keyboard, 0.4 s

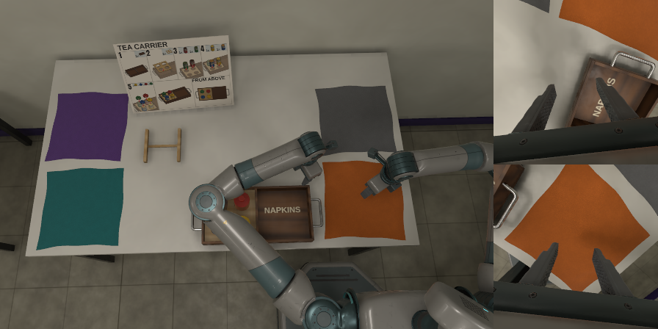R 440 1271 336, 0 100 0, 83 1 55, 64. L 186 1275 398, 0 100 0, 47 0 -88, 74. Base. Camera 1417, 0 95 32, 100 0 0

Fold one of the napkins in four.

R> d40 f12 s2 q17 z8 L> d43 f10 s19 e8 z3
